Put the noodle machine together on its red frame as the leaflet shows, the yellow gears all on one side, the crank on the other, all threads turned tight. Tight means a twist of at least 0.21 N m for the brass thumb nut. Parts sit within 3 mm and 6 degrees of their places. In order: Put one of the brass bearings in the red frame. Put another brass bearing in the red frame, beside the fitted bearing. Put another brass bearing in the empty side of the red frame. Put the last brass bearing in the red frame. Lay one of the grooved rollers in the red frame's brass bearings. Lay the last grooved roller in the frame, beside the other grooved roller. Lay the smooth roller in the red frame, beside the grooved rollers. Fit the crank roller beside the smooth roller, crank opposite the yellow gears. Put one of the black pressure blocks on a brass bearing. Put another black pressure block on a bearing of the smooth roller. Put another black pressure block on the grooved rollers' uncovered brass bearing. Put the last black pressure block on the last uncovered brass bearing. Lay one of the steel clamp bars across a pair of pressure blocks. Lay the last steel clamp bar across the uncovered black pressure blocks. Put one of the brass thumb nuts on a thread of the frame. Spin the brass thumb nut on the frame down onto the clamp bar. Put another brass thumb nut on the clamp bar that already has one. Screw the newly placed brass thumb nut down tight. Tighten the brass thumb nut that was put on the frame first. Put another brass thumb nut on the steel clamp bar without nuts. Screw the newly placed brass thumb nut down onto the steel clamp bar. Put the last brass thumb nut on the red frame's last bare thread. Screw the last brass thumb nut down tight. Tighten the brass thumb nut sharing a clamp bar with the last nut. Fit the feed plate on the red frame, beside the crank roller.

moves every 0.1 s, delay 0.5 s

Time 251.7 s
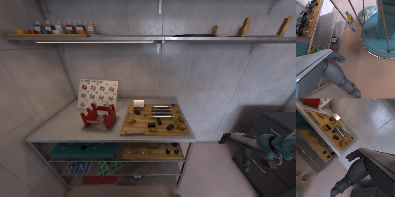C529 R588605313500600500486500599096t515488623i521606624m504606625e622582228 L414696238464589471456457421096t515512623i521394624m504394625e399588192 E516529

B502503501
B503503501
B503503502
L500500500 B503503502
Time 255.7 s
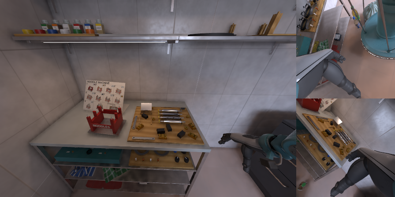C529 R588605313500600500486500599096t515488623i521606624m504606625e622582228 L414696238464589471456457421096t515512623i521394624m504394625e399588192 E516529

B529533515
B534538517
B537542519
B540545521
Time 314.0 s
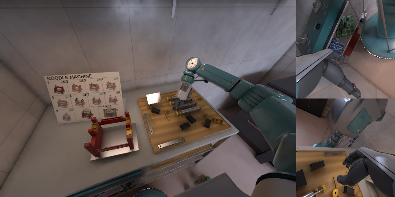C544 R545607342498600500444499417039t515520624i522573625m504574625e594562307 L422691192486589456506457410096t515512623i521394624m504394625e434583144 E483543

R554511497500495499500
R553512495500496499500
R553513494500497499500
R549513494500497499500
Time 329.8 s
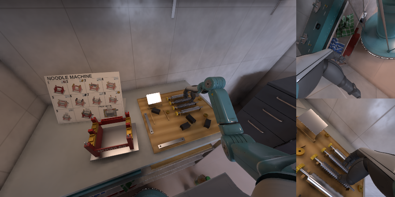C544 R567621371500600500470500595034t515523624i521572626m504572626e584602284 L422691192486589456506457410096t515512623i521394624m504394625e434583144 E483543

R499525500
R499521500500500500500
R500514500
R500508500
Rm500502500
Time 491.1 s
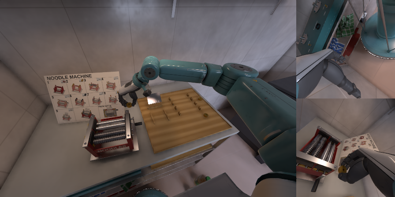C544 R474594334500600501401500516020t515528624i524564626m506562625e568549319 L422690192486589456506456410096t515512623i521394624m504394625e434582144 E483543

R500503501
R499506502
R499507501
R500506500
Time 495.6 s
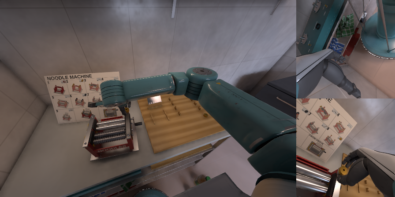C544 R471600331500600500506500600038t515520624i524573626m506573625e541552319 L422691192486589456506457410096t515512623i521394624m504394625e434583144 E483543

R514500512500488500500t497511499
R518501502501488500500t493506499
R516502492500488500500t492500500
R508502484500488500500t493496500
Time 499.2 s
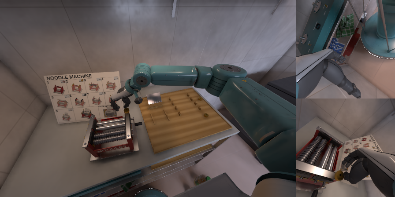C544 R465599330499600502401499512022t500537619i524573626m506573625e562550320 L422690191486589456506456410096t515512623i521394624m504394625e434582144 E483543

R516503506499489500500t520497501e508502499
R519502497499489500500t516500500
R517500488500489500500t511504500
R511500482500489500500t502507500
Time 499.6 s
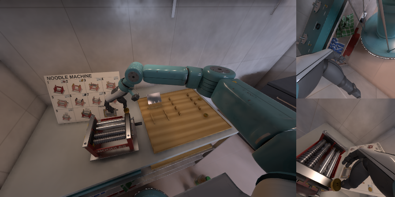C544 R460599330500600501400500494045t501513623i524573626m506573625e554551320 L422690192486589456506456410096t515512623i521394624m504394625e434582144 E483543

R502500480500489500500t491509500
R493500482500488500500t489508500
R486500487500488500500t491505499
R484500497499489500500t494504499
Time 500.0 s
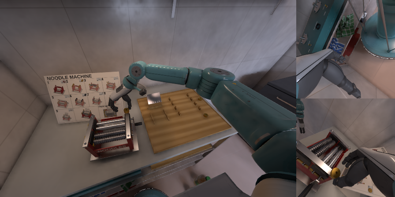C544 R465600332499600500403499477050t524508625i524573626m506573625e556553320 L422691192486589456506457410096t515512623i521394624m504394625e434583144 E483543

R485500506500489499500t495503499
R490500514501488500500t492504499
R499500519501488500500t489500500
R511501517500488500500t491496501
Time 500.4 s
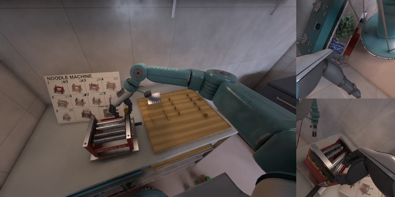C544 R466600325499600500408499460041t520517625i524573626m506573625e557555320 L422691192486589456506457410096t515512623i521394624m504394625e434583144 E483543

R519501512500489500500t494493501
R524501507500493500500t498492501
R523500504t502494501
R515500502t504498501e514497502
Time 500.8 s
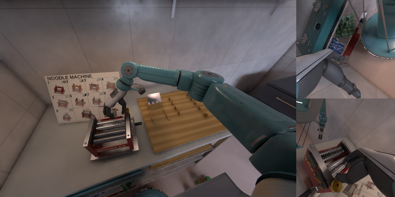C544 R461600324500600500415500447035t521524624i524573626m506573625e546555319 L422691192486589456506457410096t515512623i521394624m504394625e434583145 E483543

Rt505500500
Rt504501500
Rt502501500
Rt501501500i500498500
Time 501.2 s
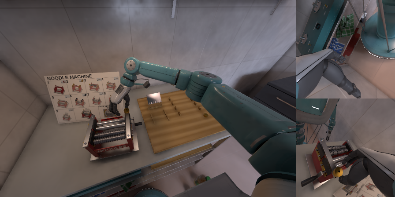C544 R467600330499600500425499434037t509521624i524573626m506573625e547556319 L422691192486589456506457410096t515512623i521394624m504394625e434583144 E483543

Rt500502500m500498500
R500499500
R500498500m500499500
R500495501
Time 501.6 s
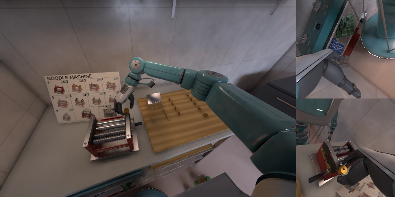C544 R471600330499600500425499433039t514519625i524573626m506573625e551555320 L422691192486589456506457410096t515512623i521394624m504394625e434583144 E483543

R502489502
R505484505t500498500i500503500m500502500
R514483512500501500500
R523484519500502500500m500502500
R533490526500503500500
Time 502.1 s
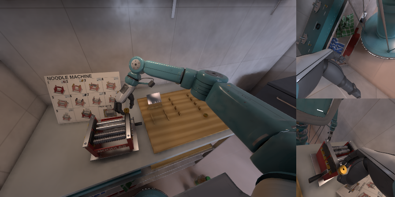C544 R471600331499600500425499434035t515521625i524571626m506572625e551555320 L422691192486589456506457410096t515512623i521394624m504394625e434583144 E483543

R540496530500503500500
R545501531500504500500e525497500
R547504530500505499500e526497498
R548506528500506499500e526500497
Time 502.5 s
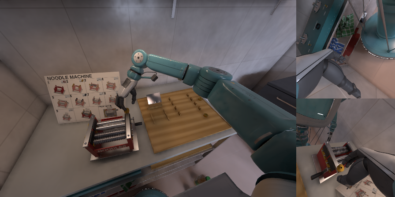C544 R475593334499600500425500434039t515520625i524574626m506574625e552552320 L422691192486589456506457410096t515512623i521394624m504394625e434583145 E483543

R549507525500506500500e526502496
R551509521500507500500e528502495
R552510518500508500500
R552511515500508499500
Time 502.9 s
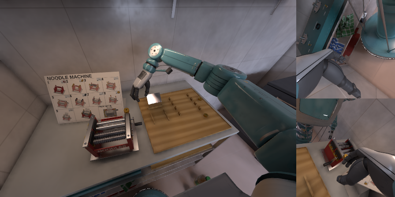C544 R493592347499600500421499439040t515519625i524574626m506574625e562551320 L422691192486589456506457410096t515512623i521394624m504394625e434583144 E483543

R553511513500508499500
R553513509500509500500
R554514505500510500500
R554515502500511500500e533501483
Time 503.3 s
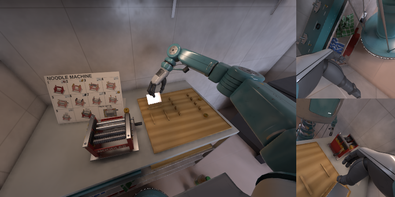C544 R511594356499600500416499445040t515519625i524574626m506574625e574551318 L422690192486589456506457410096t515512623i521394624m504394625e434582144 E483543

R553515500500511499500
R553515496500512499500
R553517493500512500500
R552518490500512500500
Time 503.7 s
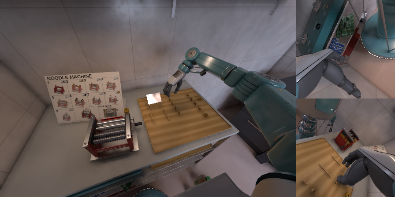C544 R537600362499600500409499458040t515519625i524574626m506574625e587553313 L422690192486589456506457410096t515512623i521394624m504394625e434583144 E483543

R551519488500512500500
R549520485500512500500
R547521484500512500500
R542521485500511500500
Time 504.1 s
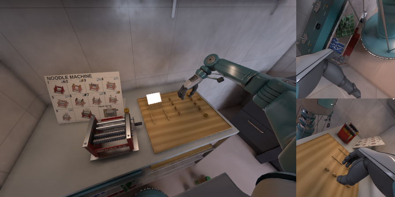C544 R560607361500600500403500475040t515519625i524574626m506574625e601554305 L422690192486589456506457410096t515512623i521394624m504394625e434583144 E483543

R535520486500509500500
R524515490500506499500
R515510494500504499500
R506505497
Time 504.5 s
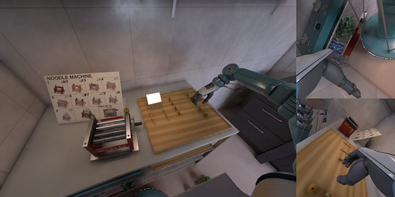C544 R582615355499600500400499492040t515519625i524574626m506574625e613555294 L422690192486589456506457410096t515512623i521394624m504394625e434583144 E483543

hold
R500500500
hold
hold
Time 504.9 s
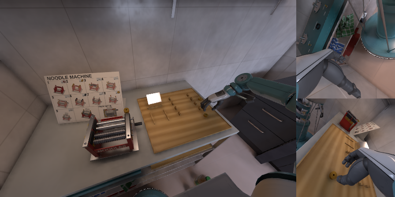C544 R595623351500600500400500504040t515519625i524574626m506574625e619555286 L422690192486589456506457410096t515512623i521394624m504394625e434583144 E483543

hold
R499504500
R499509500
R499516500
R499522500
R500523500e494507507
R500520501
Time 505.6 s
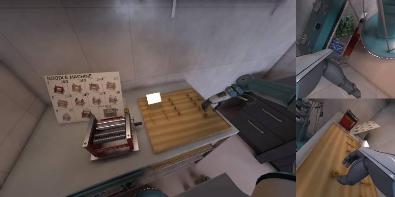C544 R596623350500600500400500505040t515519625i524574626m506574625e619555285 L422690192486589456506457410096t515512623i521394624m504394625e434583144 E483543

R500513501
R500508499
hold
R500501500
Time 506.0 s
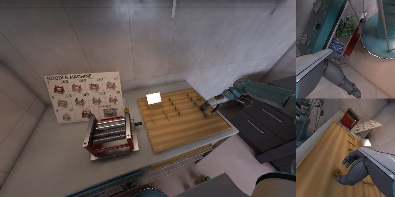C544 R596628350500600500400500505040t515519625i524574626m506574625e618557287 L422690192486589456506457410096t515512623i521394624m504394625e434583144 E483543

Rt500504500i500495500m500497500
Rt500510500i500490500m500491500
Rt500513500i500486500m500488500
Rt500512500i500487500m500488500
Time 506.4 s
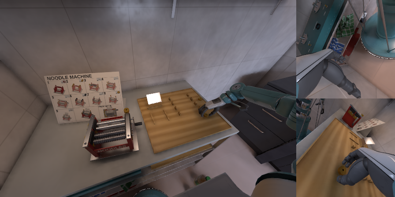C544 R596636350500600500400500505040t515519625i524574626m506574625e616560289 L422691192486589456506457410096t515512623i521394624m504394625e434583144 E483543

Rt500502500i500497499m500494500
Rt501504498i499495498m500499499
Rt502509497i498494498m500498498
Rt502514496i498492498m500497498
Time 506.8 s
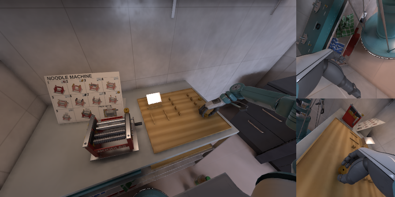C544 R596636350500600500400500505027t515526625i524567626m506568626e616560289 L422691192486589456506457410096t515512623i521394624m504394625e434583144 E483543

Rm500496498
hold
hold
R500497500
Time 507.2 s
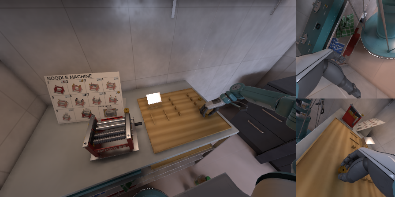C544 R596636350500600500400500505021t514527625i525563626m506563626e616560289 L422691192486589456506457410096t515512623i521394624m504394625e434583144 E483543

R499493500
R498486499500499500500
R494480497500497500500
R485474494500492500500
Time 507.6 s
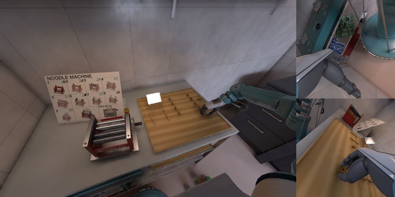C544 R596636350500600500400500505020t515528624i524563626m506563625e616560289 L422691192486589456506457410096t515512623i521394624m504394625e434583144 E483543

R476470490499488500500
R466470485500483500500
R458472482500479501500
R454475480499477501500
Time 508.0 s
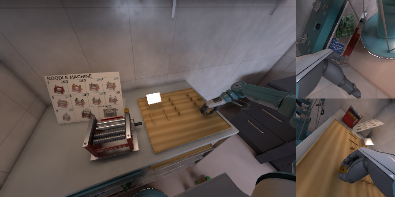C544 R595633350500600500400500505020t515528624i524563626m506563625e617558288 L422691192486589456506457410096t515512623i521394624m504394625e434583144 E483543

R452478479499476500500
R451480479500475500500
R451480479500475500500e486500519
R451481479499475501500
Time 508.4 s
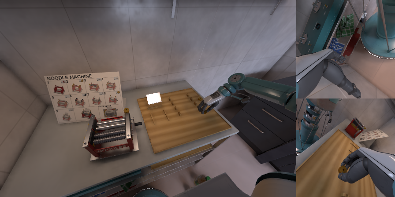C544 R586622346500600500401500488020t515528624i524563626m506563625e619554286 L422691192486589456506457410096t515512623i521394624m504394625e434583144 E483543

R451482479499475501500
R450484478499475500500
R450484478500475500500
R450485478500475500500e463502529
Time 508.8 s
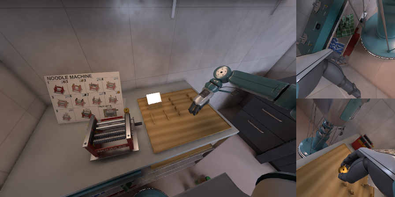C544 R565612337500600500411500454020t515528624i524563626m506563625e617554289 L422691192486589456506456410096t515512623i521394624m504394625e434583144 E483543

R450486479499475501500e457500529
R449487478499475500500
R449488478500475500500
R449489478500474501500
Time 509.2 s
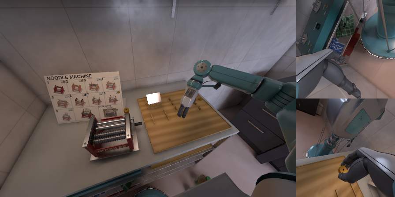C544 R544604327500600500435500424020t515528624i524563626m506563625e607555300 L422690192486589456506457410096t515512623i521394624m504394625e434582144 E483543

R449490478499474501500e438497517
R448492477499474500500e435493512
R448494477500475500500e434485507
R450496478500475501500e436480501
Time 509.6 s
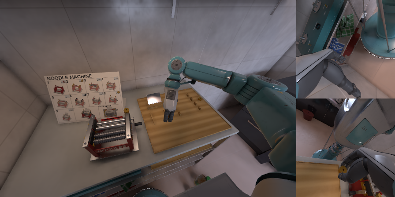C544 R519597317501600500472500404020t515528624i524563626m506563625e589556312 L422691192486589456506456410096t515512623i521394624m504394625e434583144 E483543

R454498480500477501500e439476495
R463503483501481501500e450480492
R473506488501487501500e464491491
R485507494500493500500e480500494
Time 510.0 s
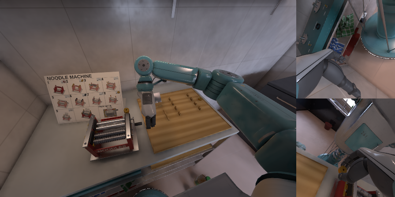C544 R500594308500600499506499400020t515528624i524563626m506563625e562555319 L422691192486589456506456410096t515512623i521394624m504394625e434583144 E483543

R495506498500497500500
R499504500
R500501500
hold
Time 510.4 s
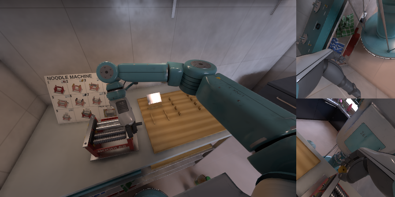C544 R479594299500600500541500409020t515528624i524563626m506563625e537546318 L422691192486589456506457410096t515512623i521394624m504394625e434583144 E483544

hold
R501500499
R502501498501500501500
R501504499
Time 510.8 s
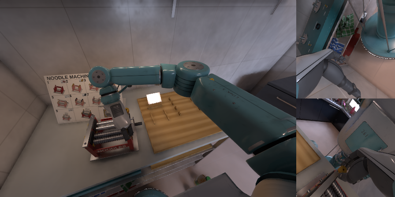C544 R477595298500600500545500411020t515528624i524563626m506563625e531546316 L422690192486589456506457410096t515512623i521394624m504394625e434582144 E483543

R500506500
R500506500
R500505500
R500504500
R500503500
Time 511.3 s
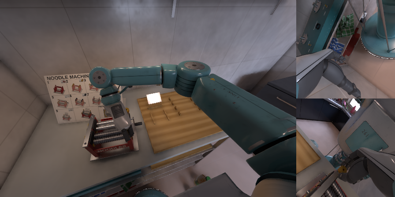C544 R477596298499600501545501411020t515528624i524563626m506563625e532546317 L422690192486589456506457410096t515512623i521394624m504394625e434582144 E483543

R500502500
R500502500
hold
R500501500500503500500
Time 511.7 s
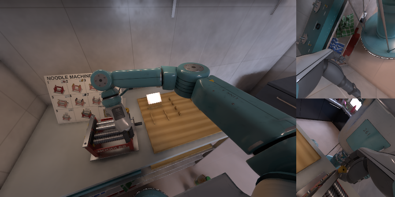C544 R477598298499600500545501411020t515528624i524563626m506563625e532547317 L422690192486589456506457410096t515512623i521394624m504394625e434582144 E483543

R500502500500517500500
R500502500500533500500e527502507
R501501501500541500500
R501501500499543500500
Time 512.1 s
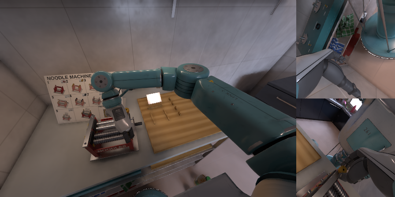C544 R477599298499600501545501411020t515528624i524563626m506563625e532548317 L422690192486589456506457410096t515512623i521394624m504394625e434582144 E483543

R500501500499543500500e540500505
R501501500500543500500
R501501500500543501500
R501501500500543501500e537491500
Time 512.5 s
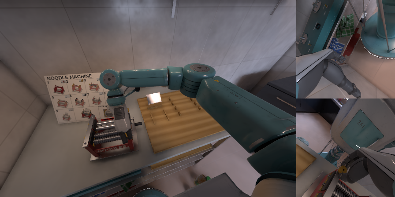C544 R477599298500600501515501401020t514529624i524563626m506563625e538549318 L422691192486589456506457410096t515512623i521394624m504394625e434583144 E483543

R501501500500543500500
R501501500499540500500
R501501500499525501500
hold
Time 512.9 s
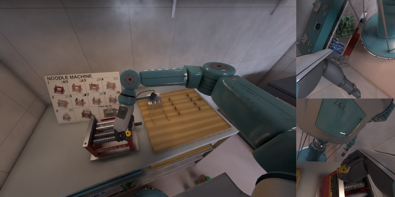C544 R477600298501600501453501411019t513529624i524563626m506563625e554549320 L422691192486589456506457410096t515512623i521394624m504394625e434583145 E483543

R500501499500502500500t505512497i499491497
hold
hold
Rt503509498i499494498m500497499
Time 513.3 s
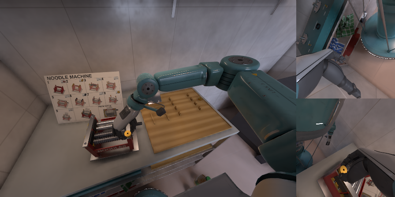C544 R477599298500600501413501452020t513529624i524563626m506563625e567543320 L422690192486589456506457410096t515512623i521394624m504394625e434582144 E483543

Rt501503500i499498500m500499500
Rt500499500i500501500m500501500
Rt500499500i500501500m500502500
Rt500499500i500502500m500502500
Rt501498500i500502500m500503500
Rt501495500i500507500m500505500
Rt502492499i499509499m500507500
Rt501496499
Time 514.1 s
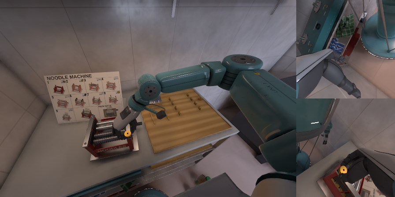C544 R477599297500600501411500455021t513527625i525563626m506564625e568542320 L422690192486589456506457410096t515512623i521394624m504394625e434582144 E483543

Rt501498500
R499500500t501500500i500501500
R495501498m500501500
R490501495e488497501
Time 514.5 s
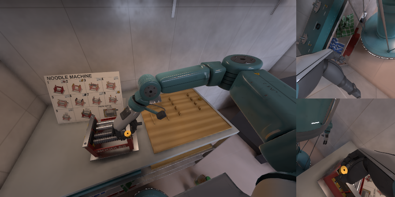C544 R477599297500600500411500455026t513525625i525565626m506567625e568542320 L422690192486589456506457410096t515512623i521394624m504394625e434582144 E483543

R492501488500498500500e489496501
R495500482500497500500t500502500
R491500482500496500500t501506500
R484499488500496501500t500508500
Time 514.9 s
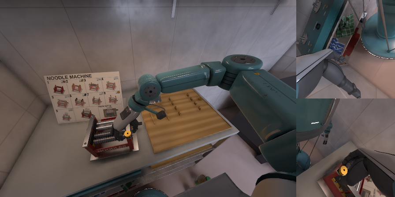C544 R477599297500600500411500455039t515520624i524574625m506573625e568542320 L422690192486589456506457410096t515512623i521394624m504394625e434582144 E483543

R481499497500496501500t499510500
R482499507500496501500t496509499
R490500516500496500500t494506499
R499501519500496500500t494501499
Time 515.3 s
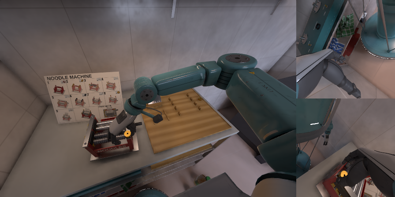C544 R475600294501600501412501453044t515515624i524574625m506573625e564542320 L422691192486589456506457410096t515512623i521394624m504394625e434583144 E483543

R509500516500496500500t496497500
R516500510500496500500t497494501
R519501501500496500500t499491501
R519501492500496500500t502490502e515498499
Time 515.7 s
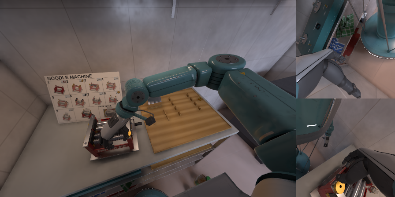C544 R469600290500600501414501449037t520522625i524574625m507574625e556543321 L422691192486589456506457410096t515512623i521394624m504394625e434583145 E483543

R513501483499496500500t507491502e506497499
R504500478499496500500t510496501
R493500480500496500500t511503500
R485500486500496500500t508508500
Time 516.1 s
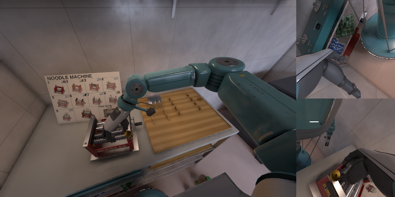C544 R470600297500600501418500443030t511529623i524574625m506574625e559545321 L422691192486589456506457410096t515512623i521394624m504394625e434583144 E483543

R482499497500496500500t503510499
R483499506500496500500t498510499
R489500515500495501500t495508499
R497500519500495500500t493503500
